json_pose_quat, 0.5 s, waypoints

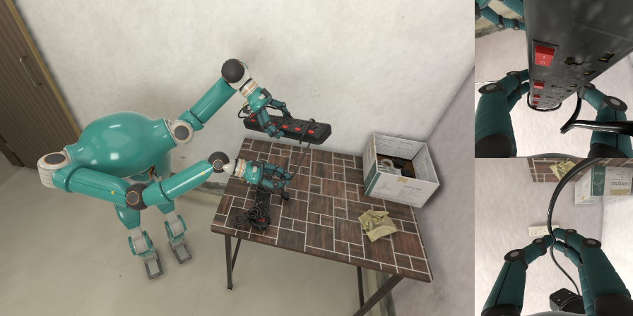R 552 433 317, 58 77 -25, -80 60 1, 0, tips 0 -9 146, 12 6 147, -12 7 148. L 470 465 480, 68 41 -61, -46 88 8, 63, tips 0 39 145, 12 -40 146, -12 -43 146. Camera 977 -9 972, -63 37 -68, 51 86 0
{"right": {"position": [0.552, 0.433, 0.317], "rotation": [0.547, -0.349, 0.709, 0.276], "gripper": 0.000, "thumb": [0.000, -0.009, 0.146], "index": [0.012, 0.006, 0.147], "middle": [-0.012, 0.007, 0.148]}, "left": {"position": [0.470, 0.465, 0.480], "rotation": [0.420, -0.197, 0.875, 0.140], "gripper": 0.063, "thumb": [0.000, 0.039, 0.145], "index": [0.012, -0.040, 0.146], "middle": [-0.012, -0.043, 0.146]}}

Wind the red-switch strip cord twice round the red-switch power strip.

{"right": {"position": [0.551, 0.437, 0.322], "rotation": [0.537, -0.352, 0.718, 0.267], "thumb": [0.000, 0.021, 0.127], "index": [0.012, -0.017, 0.134], "middle": [-0.012, -0.019, 0.134]}, "left": {"position": [0.480, 0.500, 0.462], "rotation": [0.406, -0.133, 0.863, 0.270], "gripper": 0.049, "thumb": [0.000, 0.008, 0.137], "index": [0.012, -0.016, 0.141], "middle": [-0.012, -0.016, 0.142]}}
